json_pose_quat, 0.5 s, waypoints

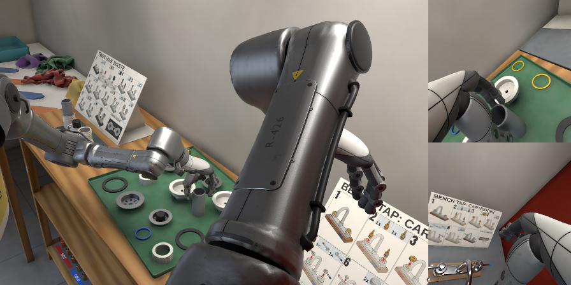R 668 -141 489, 0 0 -100, 100 0 0, 104, tips 9 -10 133, 25 112 135, 7 113 135, -11 113 131. L 554 383 84, 0 0 -100, -93 -37 1, 49, tips 13 -18 134, 26 -84 136, 7 -84 136, -11 -44 71. Base. Camera 432 -558 843, 14 85 -51, 99 -14 5
{"right": {"position": [0.668, -0.141, 0.489], "rotation": [0.000, -0.707, -0.707, 0.001], "gripper": 0.104, "thumb": [0.009, -0.010, 0.133], "index": [0.025, 0.112, 0.135], "middle": [0.007, 0.113, 0.135], "ring": [-0.011, 0.113, 0.131]}, "left": {"position": [0.554, 0.383, 0.084], "rotation": [0.003, 0.828, -0.560, -0.001], "gripper": 0.049, "thumb": [0.013, -0.018, 0.134], "index": [0.026, -0.084, 0.136], "middle": [0.007, -0.084, 0.136], "ring": [-0.011, -0.044, 0.071]}, "base": [0.000, 0.000, 0.000]}

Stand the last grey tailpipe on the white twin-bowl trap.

{"left": {"position": [0.554, 0.384, 0.075], "rotation": [0.002, 0.829, -0.560, 0.000], "gripper": 0.045, "thumb": [0.014, -0.022, 0.134], "index": [0.026, -0.079, 0.135], "middle": [0.007, -0.080, 0.135]}}
